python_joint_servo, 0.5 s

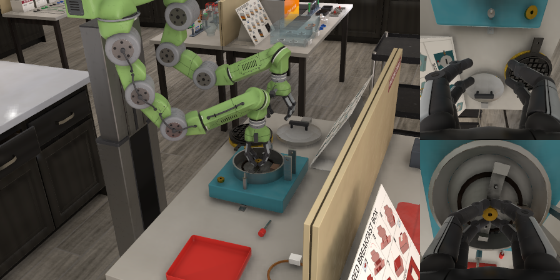R joints -33 11 12 85 128 138 147, 445 39 114, 0 0 -100, 97 24 0, 0, tips 18 -7 147, 18 8 147, -18 8 148, -18 -9 147. L joints 11 -23 66 71 116 152 105, 445 269 201, 0 0 -100, -100 0 0, 58, tips 18 37 147, 18 -36 146, -18 -36 146, -18 37 147. Torso joints 845. Base. Camera 1061 -1465 1092, -42 77 -48, 89 44 -7
right.servo_j([-0.576, 0.191, 0.209, 1.486, 2.229, 2.404, 2.560])
right.gripper.move(0.000)
right.move_thumb(0.018, -0.007, 0.147)
right.move_index(0.018, 0.008, 0.147)
right.move_middle(-0.018, 0.008, 0.148)
right.move_ring(-0.018, -0.009, 0.147)
left.servo_j([0.191, -0.393, 1.156, 1.236, 2.027, 2.659, 1.837])
left.gripper.move(0.058)
left.move_thumb(0.018, 0.037, 0.147)
left.move_index(0.018, -0.036, 0.146)
left.move_middle(-0.018, -0.036, 0.146)
left.move_ring(-0.018, 0.037, 0.147)
torso.move(0.845)
base.move(0.000, 0.000, 0.000)

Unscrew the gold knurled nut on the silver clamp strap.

right.servo_j([-0.576, 0.152, 0.295, 1.427, 2.241, 2.389, 1.730])
right.move_thumb(0.019, 0.008, 0.140)
right.move_index(0.018, -0.012, 0.137)
right.move_middle(-0.018, -0.013, 0.136)
right.move_ring(-0.018, 0.012, 0.136)
left.servo_j([0.192, -0.396, 1.157, 1.238, 2.026, 2.660, 1.836])
left.move_thumb(0.018, 0.038, 0.147)
left.move_index(0.018, -0.037, 0.146)
